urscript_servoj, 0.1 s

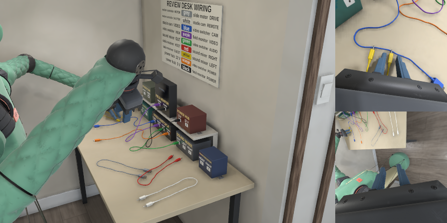R joints 116 100 -80 117 -48 105 -155, 438 -565 546, 8 52 -85, 16 -85 -50, 30. L joints 81 75 -109 87 -38 45 -87, 741 570 30, 30 -64 -71, -91 -42 0, 26. Torso joints 711. Base. Camera 198 -1352 890, 40 83 -39, 90 -44 -1
servoj([2.0278, 1.7452, -1.3949, 2.0360, -0.8449, 1.8304, -2.7125]) # right
rq_move(186) # right
servoj([1.4052, 1.3151, -1.9052, 1.5121, -0.6591, 0.7786, -1.5184]) # left
rq_move(195) # left
set_torso([0.711])
set_base([0.000, 0.000, 0.0000])

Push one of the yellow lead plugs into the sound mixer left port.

servoj([2.0282, 1.7462, -1.3944, 2.0366, -0.8446, 1.8305, -2.7125]) # right
servoj([1.3928, 1.3067, -1.9024, 1.5078, -0.6530, 0.7676, -1.5260]) # left
set_base([0.000, 0.000, -0.0005])
